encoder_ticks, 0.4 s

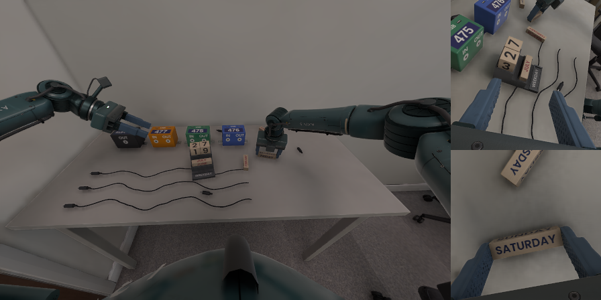R joints 96 19 -120 66 -85 59 -121, 620 -150 23, 24 -5 -97, -19 -98 0, 77. L joints 89 71 -87 86 -40 67 -61, 507 292 207, 21 -79 -58, -94 -33 12, 57. Torso joints 321. Base. Camera 113 5 477, 75 5 -66, 7 -100 0
3139,2259,679,2793,1079,2717,666,77,3064,2857,1057,3031,1590,2815,1350,57,321,0,0,2048

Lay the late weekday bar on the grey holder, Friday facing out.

3200,2253,708,2837,1103,2779,666,65,3064,2857,1057,3030,1591,2815,1349,57,321,0,0,2048
